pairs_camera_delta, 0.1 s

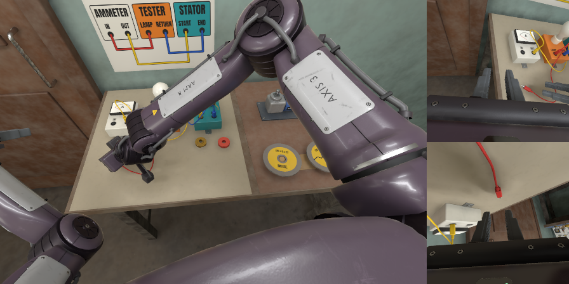R -308 36 622, -63 9 77, -56 63 -54, 24. L -508 -24 521, 19 -23 95, 98 -5 -21, 24. Base. Head -21 54. Camera 598, 0 -58 -81

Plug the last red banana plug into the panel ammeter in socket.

R: position x=-3 y=+12 z=+10 rotation rx=+3.5 ry=-1.1 rz=-4.2 | L: position x=+0 y=+0 z=+0 | base forward=+0 left=+0 turn_left=+0.0
